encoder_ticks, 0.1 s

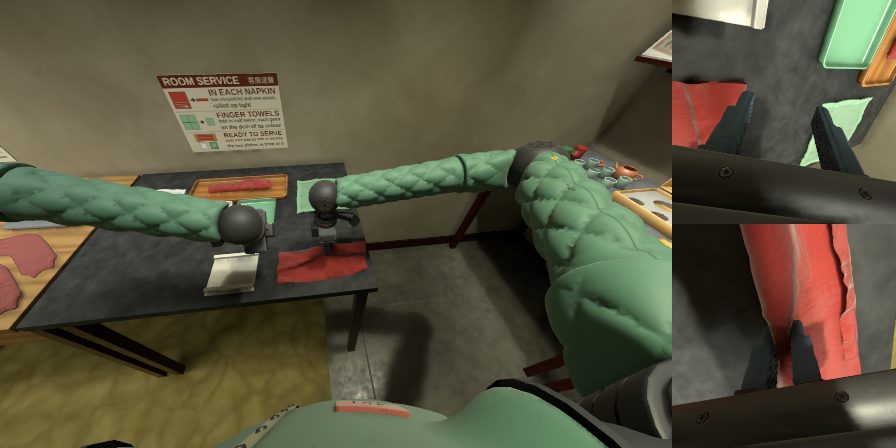R joints 82 35 -101 119 82 -80 -5, 586 -29 845, -10 0 -100, -100 0 10, 13. L joints 98 48 -117 139 41 -77 12, 601 155 923, 57 0 -82, 82 -1 57, 54. Torso joints 672. Base. Head -7 46. Camera 139 1 1433, 69 -9 -72, -12 -99 1
2981,2448,903,3405,2979,1139,1991,13,3165,2591,711,3631,2510,1175,2182,54,672,0,0,2048,1969,2569

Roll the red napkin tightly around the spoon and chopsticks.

2991,2444,911,3376,3053,1127,1954,10,3164,2591,711,3631,2509,1175,2183,54,672,0,0,2048,1968,2569
